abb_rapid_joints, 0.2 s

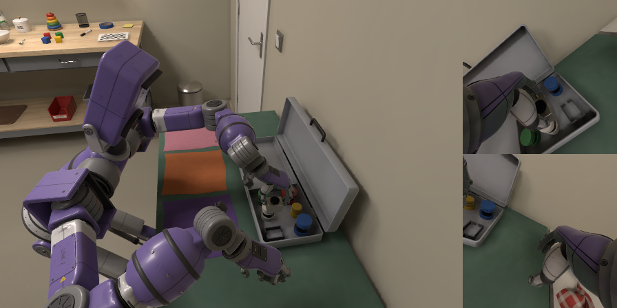R joints 138 66 -84 105 -104 77 -140, 578 -292 953, 0 0 -100, 100 1 0, 57, tips 15 11 124, 24 83 125, 7 83 125, -10 40 66. L joints 132 12 -82 84 59 -93 79, 620 -29 921, -1 0 -100, -98 -18 1, 44, tips 15 -17 124, 24 -76 126, 6 -76 125, -10 -43 56. Torso joints 263. Base. Camera 535 -638 1613, -7 77 -64, 100 9 0
T_ROB_R: MoveAbsJ [138.4,65.8,-83.7,104.8,-104.2,76.5,-140.2], vmax, fine, tool0;
T_ROB_R: g_MoveTo 57.2;
T_ROB_R: Set_thumb [15.0,10.6,124.4];
T_ROB_R: Set_index [24.0,82.7,125.4];
T_ROB_R: Set_middle [6.6,83.0,125.3];
T_ROB_R: Set_ring [-9.9,40.2,65.8];
T_ROB_L: MoveAbsJ [132.3,12.0,-82.3,83.8,58.6,-93.4,78.7], vmax, fine, tool0;
T_ROB_L: g_MoveTo 44.3;
T_ROB_L: Set_thumb [14.9,-16.9,124.4];
T_ROB_L: Set_index [24.0,-76.1,125.7];
T_ROB_L: Set_middle [6.4,-76.3,125.1];
T_ROB_L: Set_ring [-9.9,-43.1,55.7];
Set_torso [263.2];
Set_base [0.0,0.0,0.0];

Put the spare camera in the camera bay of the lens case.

T_ROB_R: g_MoveTo 57.6;
T_ROB_R: Set_thumb [15.0,10.7,124.4];
T_ROB_R: Set_index [24.0,82.8,125.5];
T_ROB_R: Set_middle [6.7,83.2,125.3];
T_ROB_R: Set_ring [-9.9,40.4,65.4];
T_ROB_L: MoveAbsJ [131.3,3.2,-83.2,74.9,56.2,-94.4,82.4], vmax, fine, tool0;
T_ROB_L: g_MoveTo 29.8;
T_ROB_L: Set_thumb [17.1,-43.6,118.1];
T_ROB_L: Set_index [22.7,-62.6,123.4];
T_ROB_L: Set_middle [6.4,-63.8,122.0];
T_ROB_L: Set_ring [-9.8,-42.3,56.4];
Set_base [-0.1,0.1,0.0];
